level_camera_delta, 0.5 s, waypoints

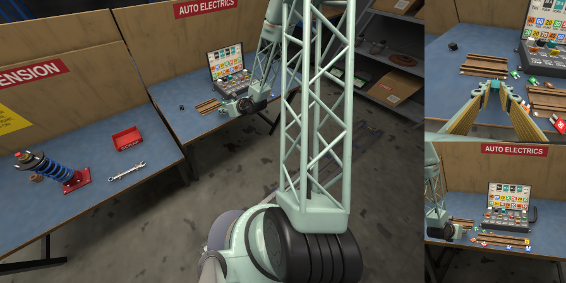R 76 695 753, -40 68 62, 84 0 54, 26. Base. Camera 1585, 0 82 57, 100 0 0

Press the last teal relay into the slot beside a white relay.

R541420621512440505491
